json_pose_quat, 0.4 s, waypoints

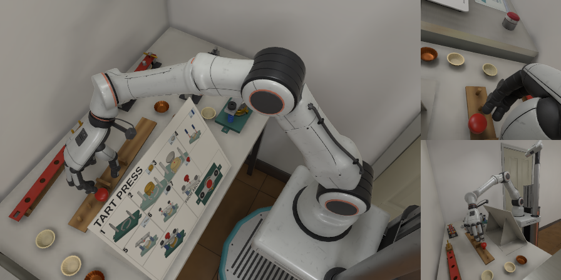R 631 286 94, -17 2 -98, 38 93 -5, 49, tips 22 31 177, 34 101 178, 9 101 178, -14 57 94, -30 56 85. Base. Camera 152 467 973, 29 -45 -84, -83 -56 2
{"arm": {"position": [0.631, 0.286, 0.094], "rotation": [0.087, -0.193, -0.977, 0.008], "gripper": 0.049, "thumb": [0.022, 0.031, 0.177], "index": [0.034, 0.101, 0.178], "middle": [0.009, 0.101, 0.178], "ring": [-0.014, 0.057, 0.094], "little": [-0.030, 0.056, 0.085]}, "base": [0.000, 0.000, 0.000]}

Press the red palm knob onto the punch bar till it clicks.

{"arm": {"position": [0.629, 0.311, 0.080], "rotation": [0.090, -0.156, -0.984, 0.007], "little": [-0.029, 0.056, 0.085]}}
